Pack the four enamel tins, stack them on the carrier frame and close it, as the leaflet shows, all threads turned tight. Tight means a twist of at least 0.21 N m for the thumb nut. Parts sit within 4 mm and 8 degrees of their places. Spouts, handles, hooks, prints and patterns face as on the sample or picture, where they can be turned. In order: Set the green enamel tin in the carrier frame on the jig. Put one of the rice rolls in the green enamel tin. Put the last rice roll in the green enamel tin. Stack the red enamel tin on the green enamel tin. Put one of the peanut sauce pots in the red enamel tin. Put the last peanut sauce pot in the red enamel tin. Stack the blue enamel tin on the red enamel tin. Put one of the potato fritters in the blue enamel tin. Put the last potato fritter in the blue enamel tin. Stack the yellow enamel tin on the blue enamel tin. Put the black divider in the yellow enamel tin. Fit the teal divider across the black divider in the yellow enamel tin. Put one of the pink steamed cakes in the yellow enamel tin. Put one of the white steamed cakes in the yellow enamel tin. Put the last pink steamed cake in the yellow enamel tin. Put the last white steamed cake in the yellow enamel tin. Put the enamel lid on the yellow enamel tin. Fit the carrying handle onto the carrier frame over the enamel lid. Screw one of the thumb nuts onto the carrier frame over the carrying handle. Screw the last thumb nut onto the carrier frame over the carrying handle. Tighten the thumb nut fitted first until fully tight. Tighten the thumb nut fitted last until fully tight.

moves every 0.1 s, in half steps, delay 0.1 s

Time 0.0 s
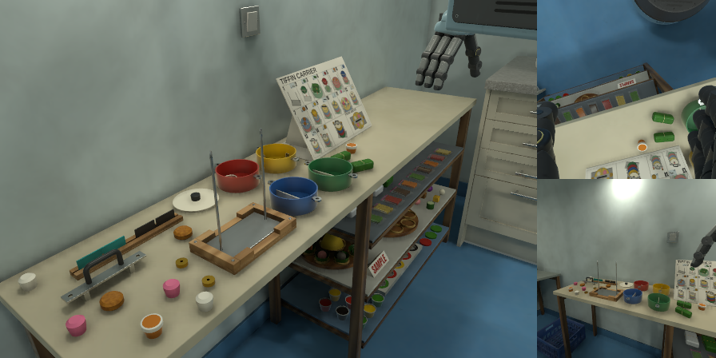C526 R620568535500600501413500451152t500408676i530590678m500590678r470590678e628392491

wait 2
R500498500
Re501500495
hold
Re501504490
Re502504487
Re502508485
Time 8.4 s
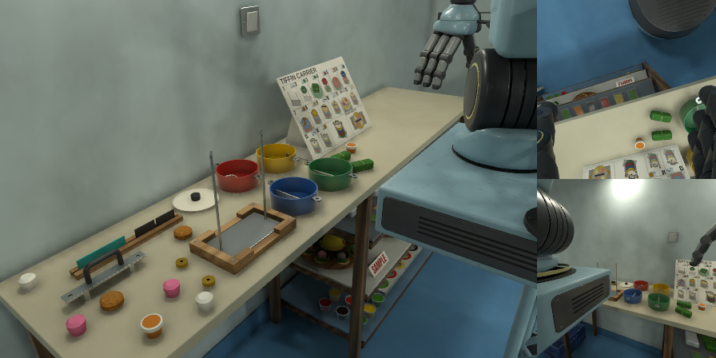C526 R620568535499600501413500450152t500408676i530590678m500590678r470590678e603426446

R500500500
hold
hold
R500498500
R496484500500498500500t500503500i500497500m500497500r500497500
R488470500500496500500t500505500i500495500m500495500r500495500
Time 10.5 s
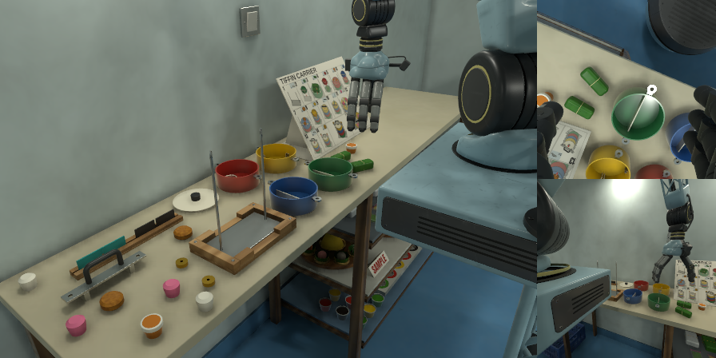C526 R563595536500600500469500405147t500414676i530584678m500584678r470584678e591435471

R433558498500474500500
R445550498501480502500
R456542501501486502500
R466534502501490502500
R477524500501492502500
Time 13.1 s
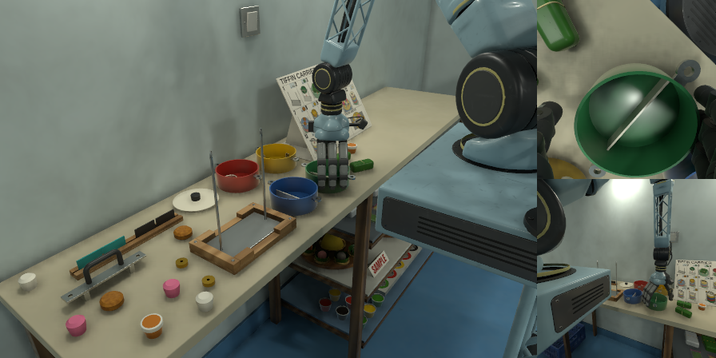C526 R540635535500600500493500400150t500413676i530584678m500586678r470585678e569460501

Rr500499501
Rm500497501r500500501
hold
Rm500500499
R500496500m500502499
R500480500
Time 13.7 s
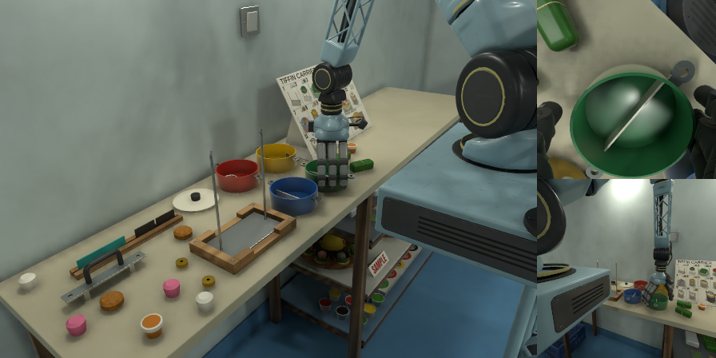C526 R540635536500600500493500400146t500413676i530584678m500582679r470585679e569460501

R500460500
R500440500
R503428501
R504428500r500500499
R507436500
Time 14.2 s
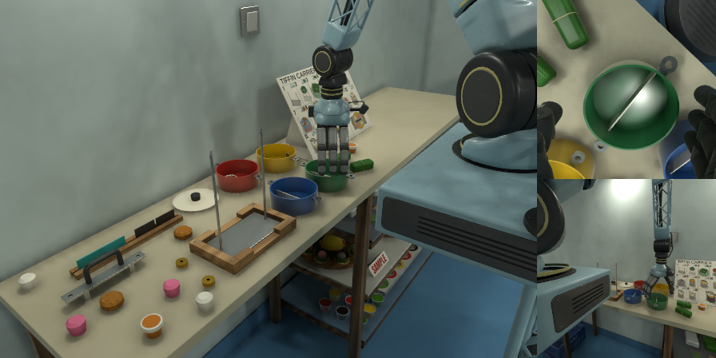C526 R540622536500600500493500400148t500413676i530584678m500584678r470585679e574453494

R507446500e518470464
R509460499e513476471
R509478499
R512496500
R508510502
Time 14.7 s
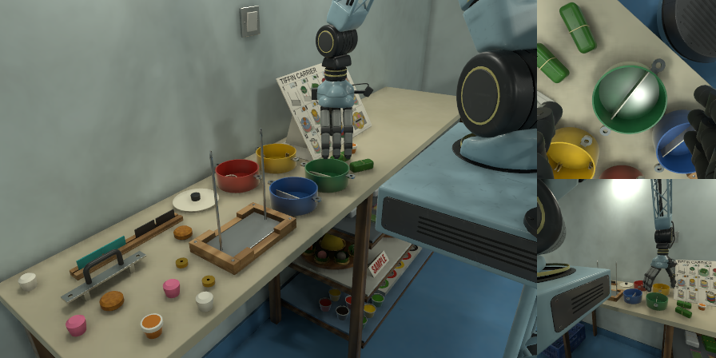C526 R542611535500600500493500400148t500413676i530584678m500584678r470585678e579445486

R504516500
R500512500
hold
hold
R499502498
R492514498
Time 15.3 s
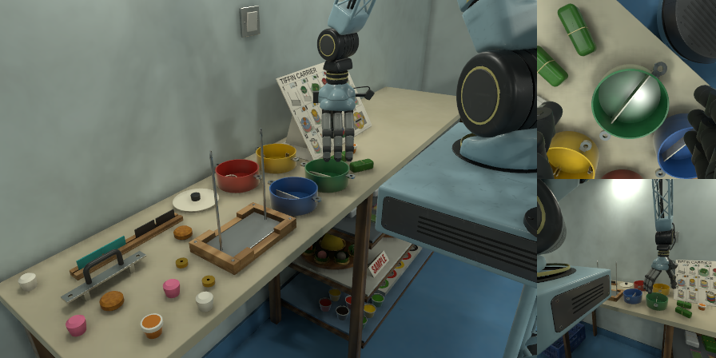C526 R543614536500600500493500400148t500413676i530584678m500584678r470585678e579446488

R484530496500498500500
R475546494500496500500
R473554493500494500500
R478556495
R487554498
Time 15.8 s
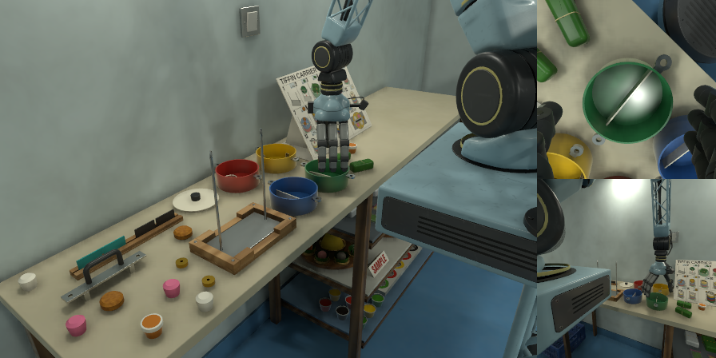C526 R539622534500600500496500400148t500413676i530584678m500584678r470585678e574452493

R496548498
R502540499
R500528500
R500520500
hold
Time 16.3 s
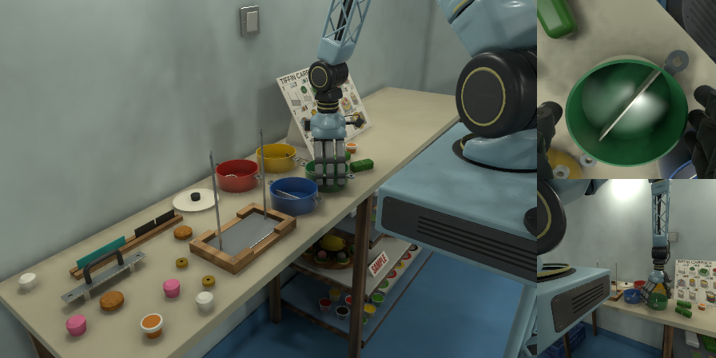C526 R537634534500600500497500400148t500413676i530584678m500584678r470585678e568459500

R502504499
R500500500
hold
Rt500502500i500498500m500499500r500497500
Rt500505500i500494500m500496500r500494500
Rr500494500
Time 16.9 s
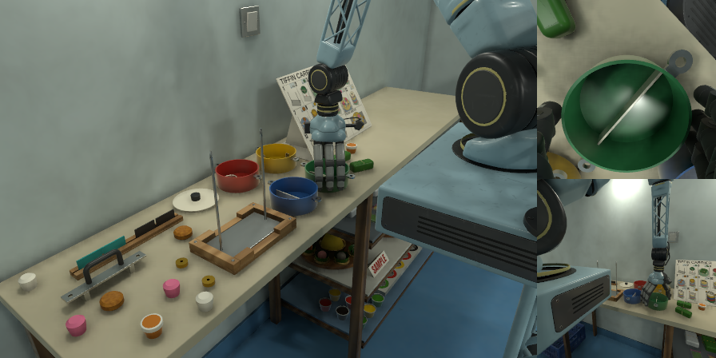C526 R537635534500600500497500400146t500414676i530583678m500583678r470583678e567460501

Rt500504500i500495500m500496500r500494500
Rt500503500i500495500m500496500r500494500
Ri500495500m500496500r500494500
Rt500503499i500495500m500496499r500494500
Rt500503499i500495500m500496499r500494500
Rt500504500i500495500m500501500r500494500
Rt500504500i500495500r500494500
Rt500499500i500495500r500494500
Ri500494500r500499500
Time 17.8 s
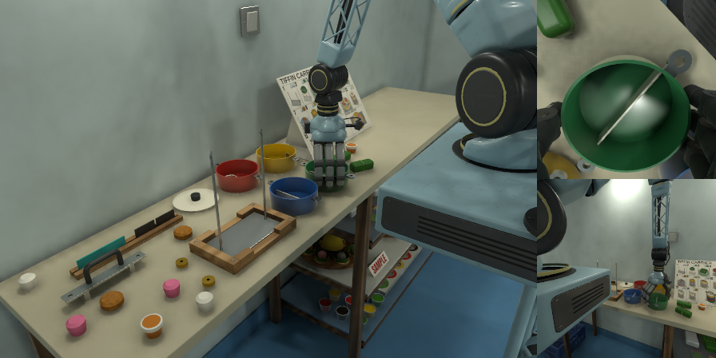C526 R537635534500600500497500400131t500422676i530570678m500576678r470568678e567460501

Rt500501500i500499500r500499500
Rt500509502i500499501m500497501r500497501
Rt500514502i500497501m500495501r500495501
Rt500516502i500494501m500493501r500492501
Ri500492501r500491501
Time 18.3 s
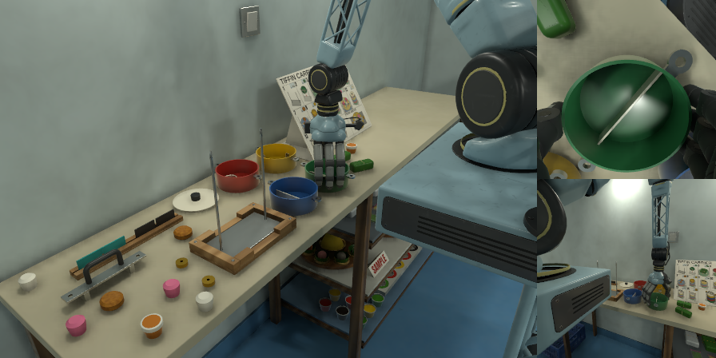C526 R537635534500600500497500400128t500424676i530568678m500576679r470568678e567460501

Ri500491501m500494501r500490501
Rm500493501
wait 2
R500480500
R500456500
R499426498500506500500
R495406496500516500500
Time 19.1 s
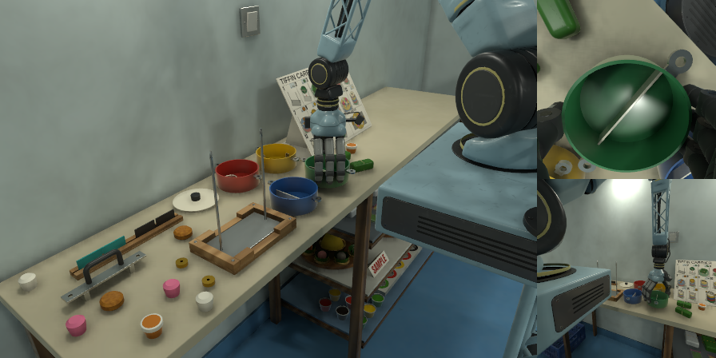C526 R537629534500600500496500400127t500424676i530568678m500575679r470567678e569457499

R488396491500524500500
R481392484500530500500e510438417
R473396474499534498500e501442410
R466398467499536498500
R460406461500536500500
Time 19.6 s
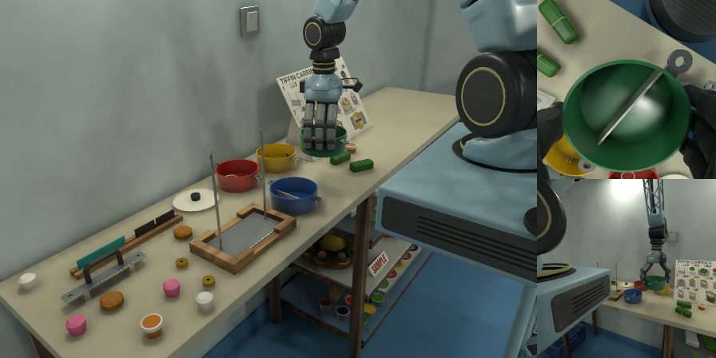C526 R533603530500600500472500404127t500424676i530568678m500575679r470567678e574442479

R455410457500538500500
R450418453500538500500
R447424451499538498500
R444432447497538499500
R442438447498538501500
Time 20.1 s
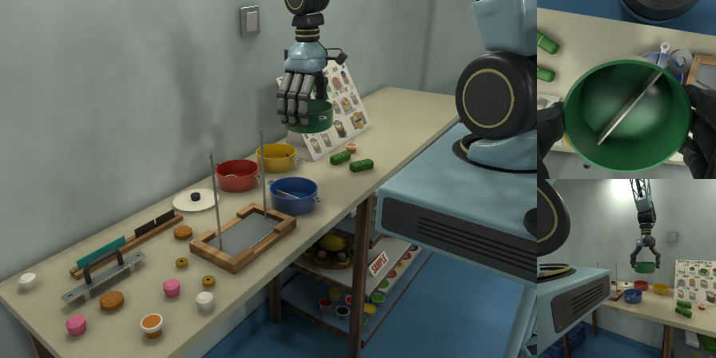C526 R521581518500600501441501419127t500424676i530568678m500575679r470567678e574432458

R441444445500538500500
R439448441500536500500
R436454438500536500500
R436458438498538501500
R433462436498538501500
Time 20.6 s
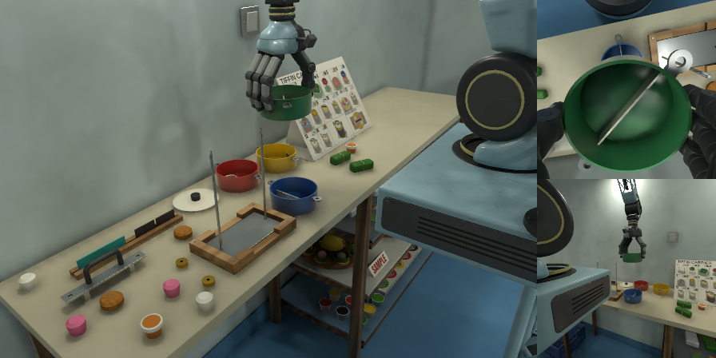C526 R505568503500600501417501443127t500424676i530568678m500575679r470567678e574428445

R429466433500538500500
R427474430500538500500
R425480426500538500500
R424488425498538501500
R422498426498536501500
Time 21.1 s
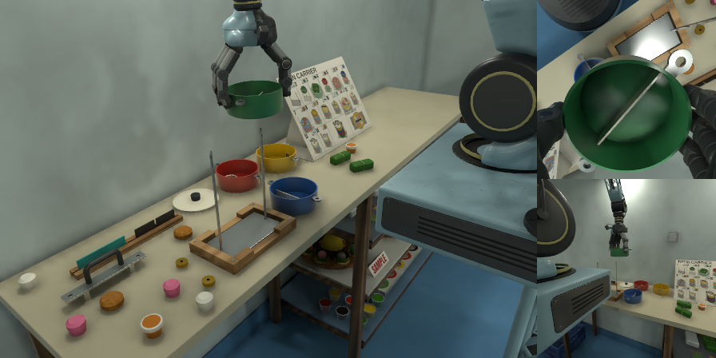C526 R487561485500600501403501475127t500424676i530568678m500575679r470567678e570427439

R428514432500532500500
R438530440500528500500
R452544452500524500500
R466554467499520503500
R482558483499514503500
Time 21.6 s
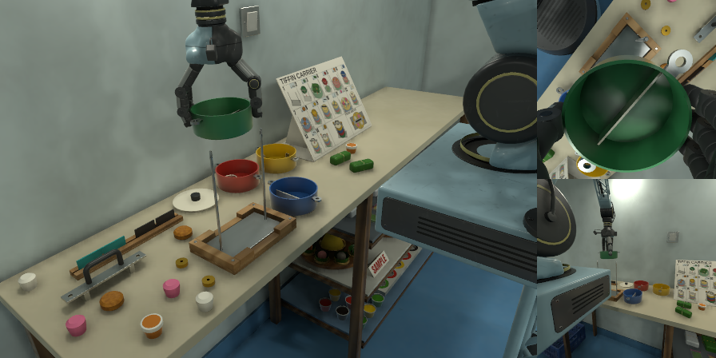C526 R470568469501600501400501501127t500424676i530568678m500575679r470567678e559430439

R494554494499508503500
R501542497500504500500
R502530499
R503516501
R501506502
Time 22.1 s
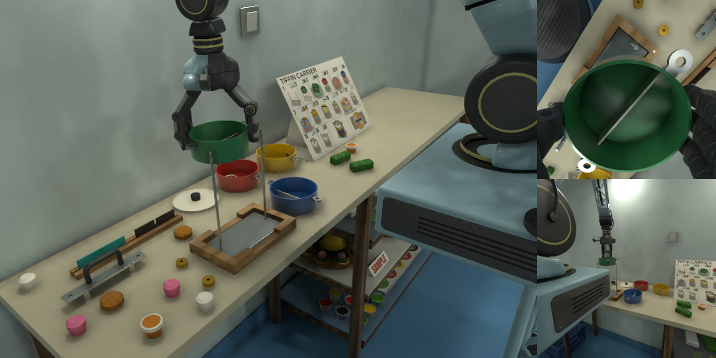C526 R469579467501600500400501507127t500424676i530568678m500575679r470567678e551434442

hold
R500498500
hold
R506498499
R511498498
R514498496498500501500
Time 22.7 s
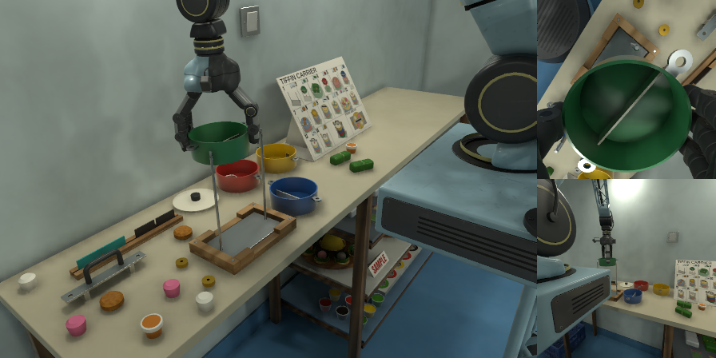C526 R469579468500600500400500507127t500424676i530568678m500575679r470567678e551434442

R514498496
R514500496
R513500494
R513498494
R513498494
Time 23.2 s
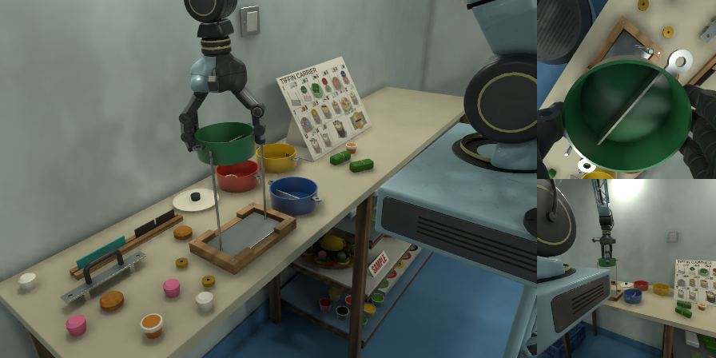C526 R473580466500600500400500507127t500424676i530568678m500575679r470567678e554433441

R514498496499500503500
R514498496
R514498496
R513498494
R513500494
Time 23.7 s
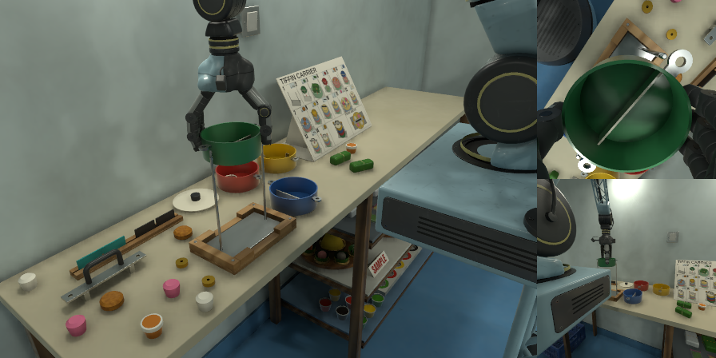C526 R476579465499600500400499507127t500424676i530568678m500575679r470567678e557431440

R514500496
R511502498
R506506499
R503510498
R502514499
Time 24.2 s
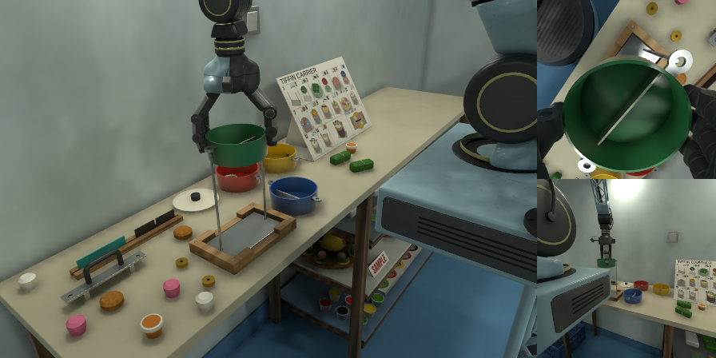C526 R479580464499600500400499507127t500424676i530568678m500575679r470567678e558431439

R500522500
R501536502
R500560500
R500578500
R500588500
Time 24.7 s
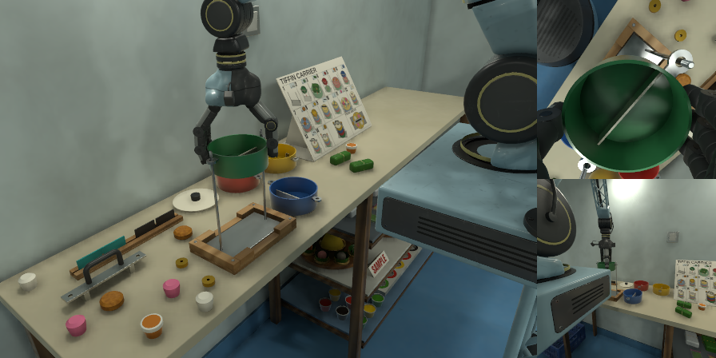C526 R479588464499600499400499507127t500424676i530568678m500575679r470567678e553433443

R500590500
R502592499
R502590499
R502584499
R500576500
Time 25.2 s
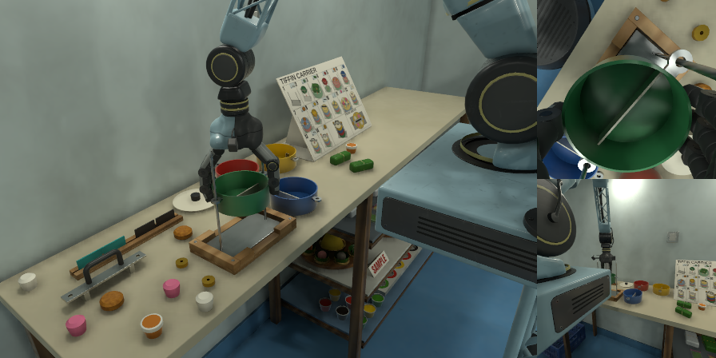C526 R479612464499600499400499507127t500424676i530568678m500575679r470567678e536444451

R501564502
R501552502
R502538499
R501526497
R500512500
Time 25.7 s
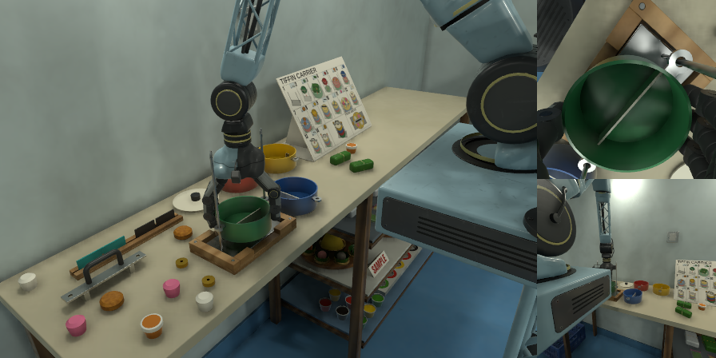C526 R479628464499600499400499507127t500424676i530568678m500575679r470567678e524453455

hold
hold
hold
R500500500
R500502500
R500504500
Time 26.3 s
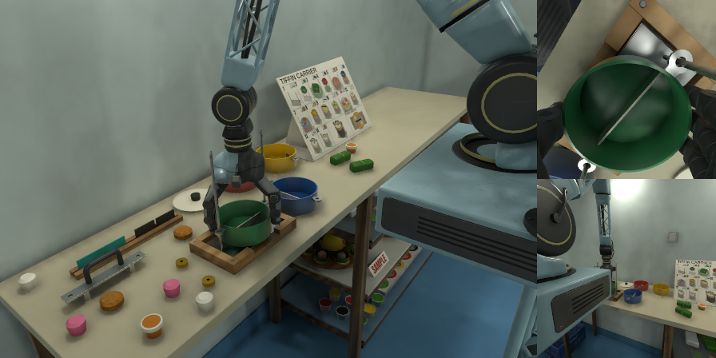C526 R479630464499600499400499507127t500424676i530568678m500575679r470567678e523454455

R500506500
hold
R500504500
R500504500
R502506499
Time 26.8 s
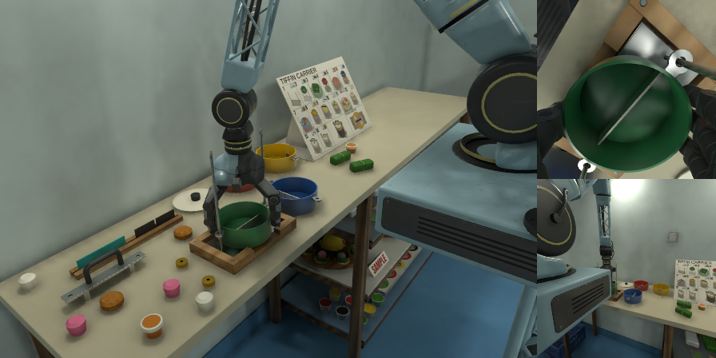C526 R479631464498600499400499507127t500424676i530568678m500575678r470567678e522455455

R500498500i500493501m500493502
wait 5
Rt500507501i500496500m500496500r500495500
Rt500501500i500500501m500500501r500500501
Rt500499500i500501500m500501500r500501500
Ri500501500r500501500
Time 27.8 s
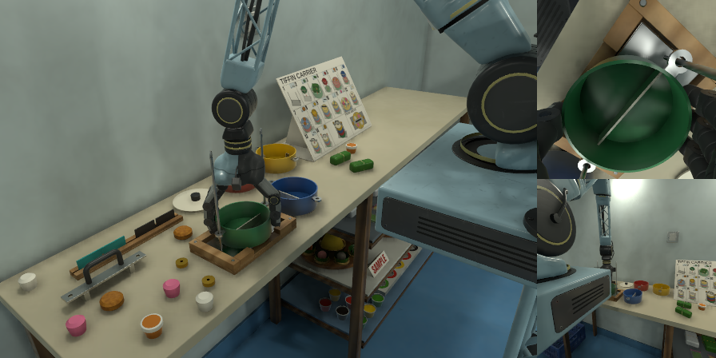C526 R479631464499600499400499507128t500424676i530568678m500575679r470568678e522455455

Rt500499500i500501500m500501500r500501500
Rt500499500i500501500r500501500
Rt500495500i500505500m500505500r500505500
Rt500496501i500510500m500506500r500510500
Rt500492500i500509500m500508500r500514500
Rt500490500i500508500r500515500
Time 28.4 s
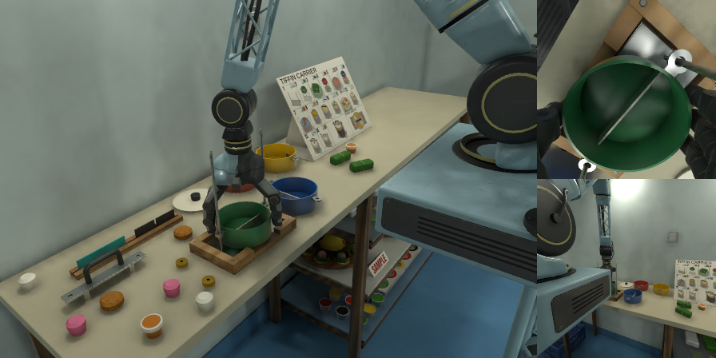C526 R479631464499600499400499507139t500419675i530574679m500581679r470573678e522455455

Rt500490500i500507501m500506500r500511500
Rm500505499r500507500
Rt500502501i500499499m500500499r500497500
R502482499t500512500i500493499m500494499r500492500
R502460499t500512500i500491499m500491500r500489500
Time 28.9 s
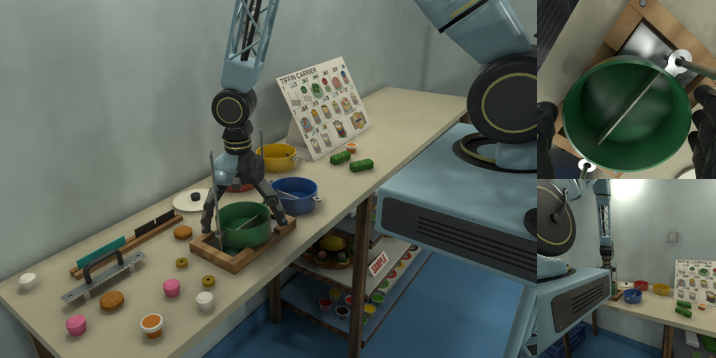C526 R479631464499600499400499507152t500408676i530584679m500589678r470589678e522455455

R500430500t500511500i500491500m500490500r500490500
R501410502t500508500i500490500m500490500r500490500
R500394500t500507500i500489500m500489500r500489500
R500388500t500506500i500489500m500489500r500489500
R498386501t500506500i500489500m500489500r500489500
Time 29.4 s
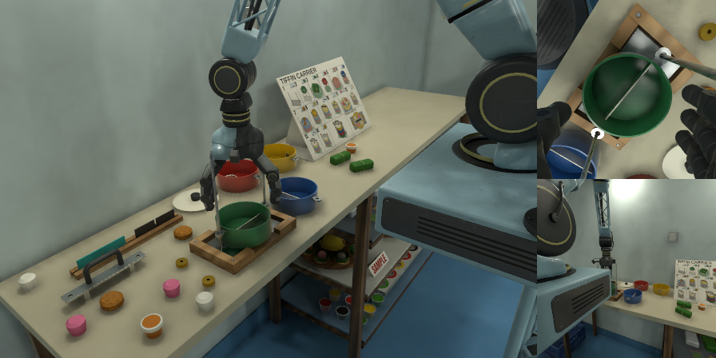C526 R479613464498600500400498507126t500424677i530569678m500573678r470572678e536444450

R498386501t500506500i500489500m500489500r500489500
R500386500t500507499i500489500m500489500r500489500
R500388500t500508499i500489500m500489500r500489500
R498396501t500509499i500489500m500488500r500488500
R498406501t500510500i500488500m500488500r500488500
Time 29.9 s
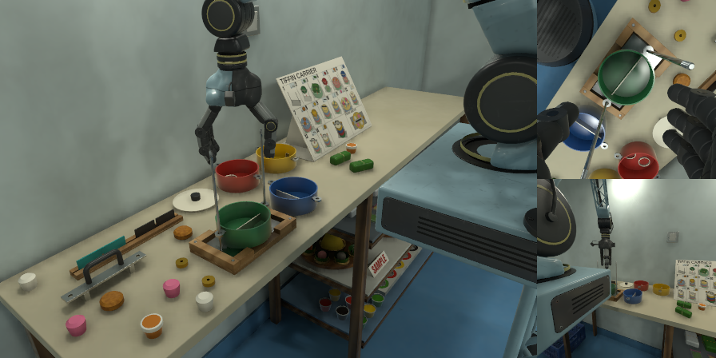C526 R479584464498600500400498507100t500433676i530553678m500557678r470556678e556432440

R500422500t500510500i500488500m500488500r500488500
R501434502500502500500t500511500i500488500m500489500r500488500
R513454513499506498500t500510500i500488500m500488500r500488500
R527472528499510498500t500510500i500494500m500488500r500489500
R545490550500516500500t500511500i500495500m500495500r500495500
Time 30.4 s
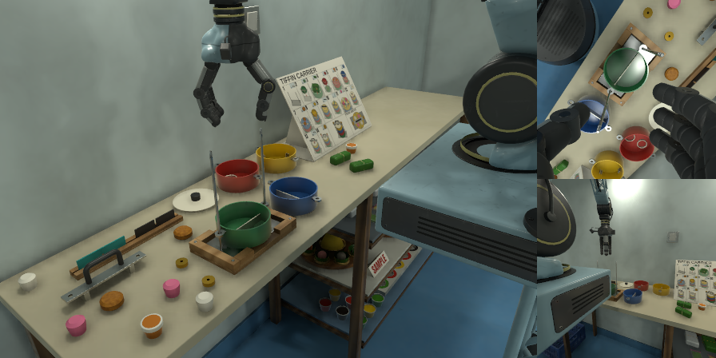C526 R480564465498600500400498509070t500447676i530536679m500540678r470539678e568427433

R560502564500524500500t500512500m500495500r500495500
R573512573500530500500t500512500m500497500
R576522578499532498500t500508500m500499500r500499500
R577530580499536498500t500503499i500498499m500496499r500497499
R576534578501538497500t500501500i500500499m500499500r500499500
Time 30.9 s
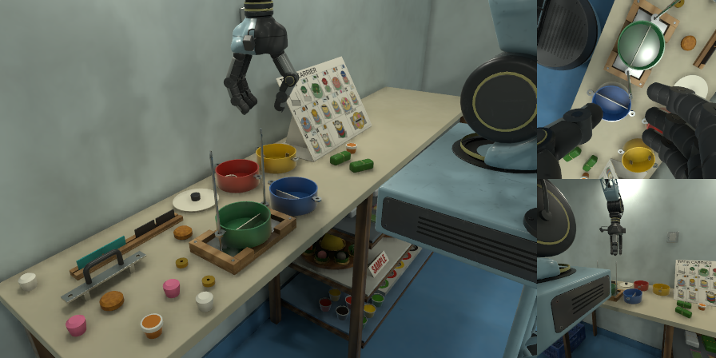C526 R495565481498600500405498530047t500461676i530531678m500532678r470531678e574426434

R576536578502538499500t500504500
R575536576502538499500t500503500i500499500m500499500r500499500
R575540576502540499500t500507498i500497499m500497499r500497499
R572540576502540499500t500502500i500500501m500500499r500501500
R572542576502538499500m500501500
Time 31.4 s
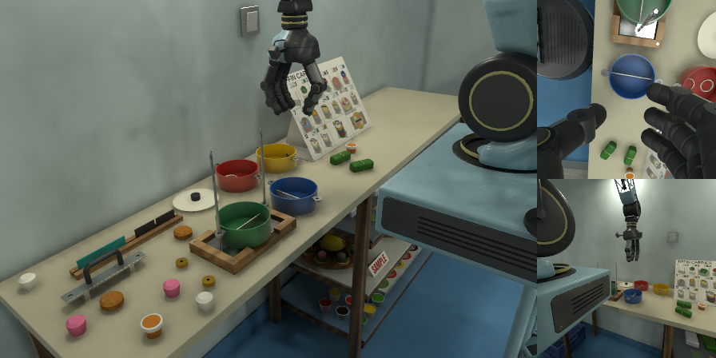C526 R515575501499600499421499561042t500465676i530530678m500530678r470530678e574427441

R574544575501538497500t500500501i500502501
R574546575501538497500
R571546574502536499500
R571546574502532499500
R573546573502530499500
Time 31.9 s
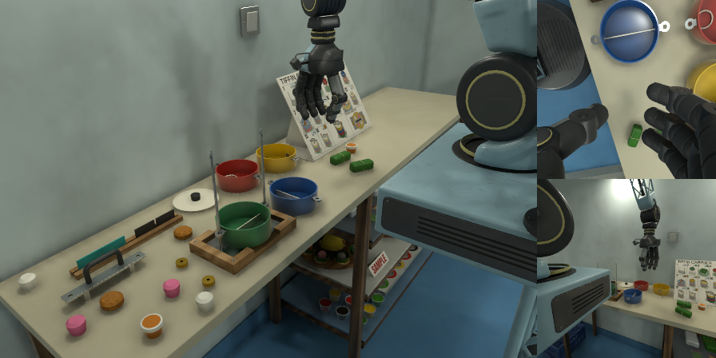C526 R533586521499600499445500584041t500467676i530531678m500531678r470531678e571431454

R573550573502524499500
R571550574500516500500
R571550574500508500500
R570552572
R565548564
